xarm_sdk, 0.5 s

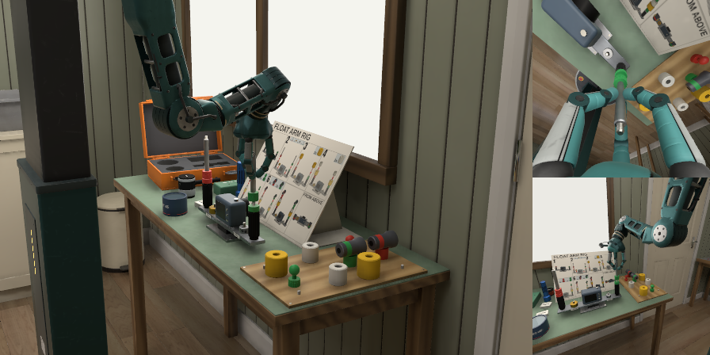R 387 113 205, 0 0 -100, 28 -96 0, 9, tips 0 -14 152, 10 6 152, -11 6 152. Base. Camera -346 -1297 635, 46 85 -27, 88 -48 0
arm.set_servo_cartesian([386.7, 112.7, 205.0, 179.8, -0.1, 16.4])
arm.set_gripper_position(51)
arm.move_thumb(0.0, -13.9, 151.8)
arm.move_index(10.0, 5.8, 152.2)
arm.move_middle(-11.2, 6.5, 152.0)
base.move(0.0, 0.0, 0.0)

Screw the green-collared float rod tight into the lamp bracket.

arm.set_servo_cartesian([387.6, 112.2, 191.2, 179.6, -0.3, 16.4])
arm.set_gripper_position(0)
arm.move_thumb(0.0, -6.1, 147.9)
arm.move_index(0.0, -2.2, 146.2)
arm.move_middle(-2.2, -0.5, 146.8)
base.move(0.1, 0.0, 0.0)
